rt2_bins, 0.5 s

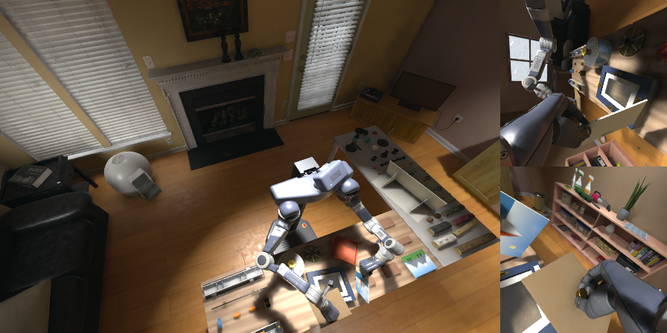R 587 -186 206, -9 23 -97, 94 34 -1, 10, tips 15 34 124, 21 60 125, 4 59 126, -13 54 121, -28 56 109. L 530 67 273, 59 -23 -78, 43 90 7, 0, tips 16 -41 123, 17 -55 125, 7 -45 63, -10 -43 56, -22 -41 51. Base. Camera 504 -576 1587, -58 19 -79, 35 93 -3

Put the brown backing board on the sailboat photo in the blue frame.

0 122 95 124 141 132 129 255 128 128 128 128 128 128 128 128 128 128 128 128 128 128 128 112 100 129 179 113 79 255 128 128 128 128 128 128 128 128 128 128 128 128 128 128 128 128 128 128
